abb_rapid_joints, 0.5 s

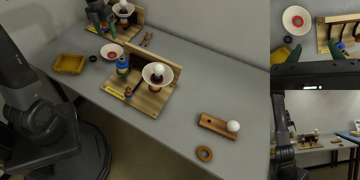R joints -51 18 88 -15 77 15, 411 244 189, 16 -20 -97, 62 -75 25, 75. Torso joints 294. Camera 320 -379 661, 20 53 -83, 95 -32 2
MoveAbsJ [-50.8,18.0,88.2,-14.6,77.3,14.8], vmax, fine, tool0;
g_MoveTo 74.5;
Set_torso [293.7];

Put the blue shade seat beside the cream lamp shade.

MoveAbsJ [-29.6,13.5,91.2,-2.0,74.9,-9.6], vmax, fine, tool0;
